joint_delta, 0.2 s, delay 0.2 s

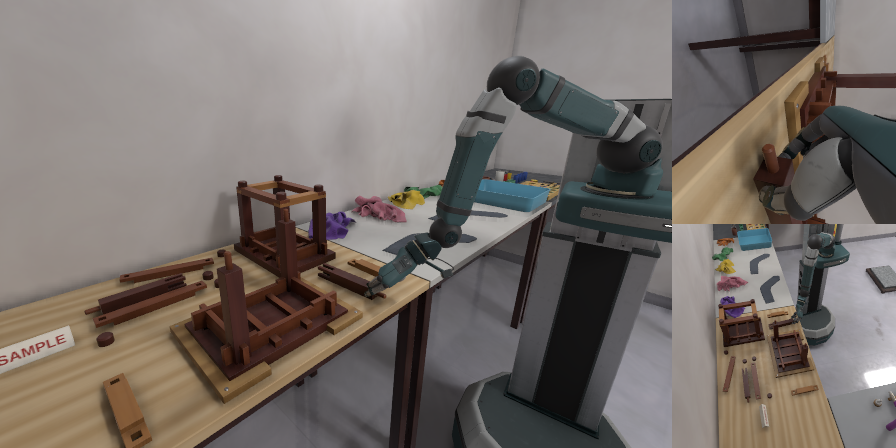R joints 48 59 109 -42 -56, 441 -448 821, -7 -67 -74, 99 -11 0, 15, tips 16 26 124, 16 68 125, 6 43 67. Torso joints 701. Base. Camera 1094 -69 1267, -75 -58 -33, -61 79 0

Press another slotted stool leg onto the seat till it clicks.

R501451525524506485t501512497i501489497m500500497 B500500500
